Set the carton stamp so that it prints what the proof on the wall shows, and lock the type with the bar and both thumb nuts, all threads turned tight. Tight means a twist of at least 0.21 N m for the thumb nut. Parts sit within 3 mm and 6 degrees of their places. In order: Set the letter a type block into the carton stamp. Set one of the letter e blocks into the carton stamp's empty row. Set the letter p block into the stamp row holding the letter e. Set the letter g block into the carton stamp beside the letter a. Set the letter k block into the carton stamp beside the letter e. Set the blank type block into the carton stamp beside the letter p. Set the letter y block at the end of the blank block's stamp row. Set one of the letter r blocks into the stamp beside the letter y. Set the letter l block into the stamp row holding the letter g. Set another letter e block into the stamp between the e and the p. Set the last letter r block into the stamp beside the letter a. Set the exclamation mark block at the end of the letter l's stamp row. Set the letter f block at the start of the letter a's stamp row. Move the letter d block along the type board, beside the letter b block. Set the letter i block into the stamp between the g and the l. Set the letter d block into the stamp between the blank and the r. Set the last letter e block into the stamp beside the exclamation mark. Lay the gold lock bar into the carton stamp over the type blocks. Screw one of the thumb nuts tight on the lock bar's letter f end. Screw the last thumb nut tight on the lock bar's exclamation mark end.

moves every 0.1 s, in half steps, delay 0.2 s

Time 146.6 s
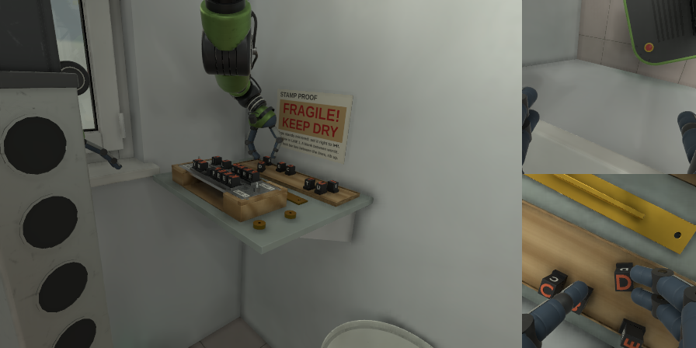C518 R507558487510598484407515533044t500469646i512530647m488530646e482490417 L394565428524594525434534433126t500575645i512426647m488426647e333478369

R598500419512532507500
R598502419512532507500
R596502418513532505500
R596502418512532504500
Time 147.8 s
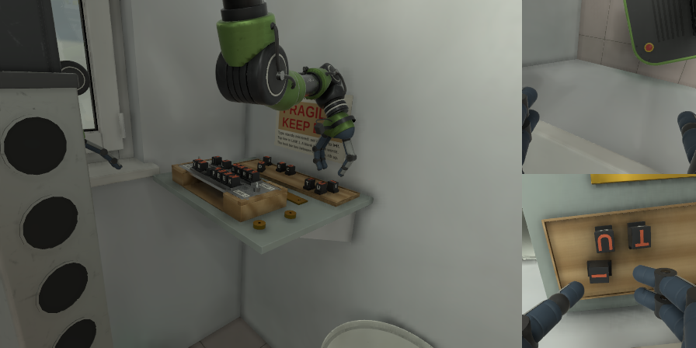C518 R552559451497600503435496576046t500468646i512531647m488531646e495500390 L394565427524594525434534433126t500575645i512426647m488426647e333478369

hold
hold
hold
hold
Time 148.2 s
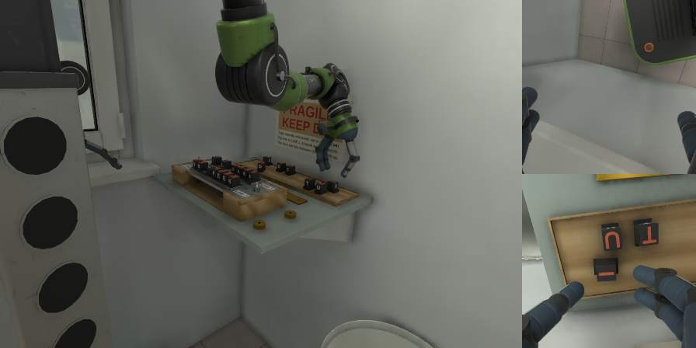C518 R552558451497600503435496576046t500468646i512531647m488531646e495500390 L394565427524594525434534433126t500575645i512426647m488426647e333478369

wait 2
R499518498t500505500i500495500m500496500
R501536497
R499550496t500505500i500495500m500496500
R501548497t500505500i500495500m500496500
R501532497t500505500i500495500m500496500
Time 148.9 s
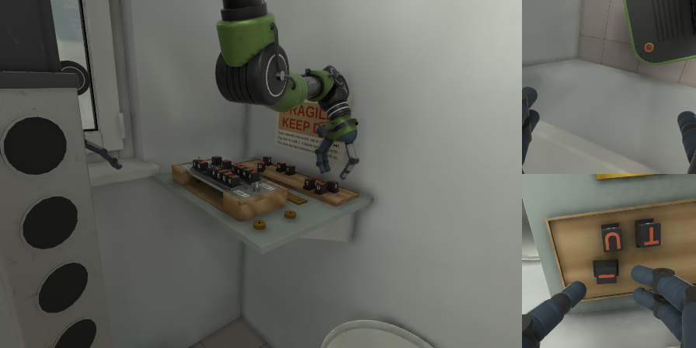C518 R552562450497600503435496576039t500472646i512527647m488528646e495500390 L394565427524594525434534433126t500575645i512426647m488426647e333478369

Rt500505500i500495500m500496500
Rt500505500i500495500m500496500
R499500498t500505500i500495500m500496500
Rt500505500i500495500m500496500
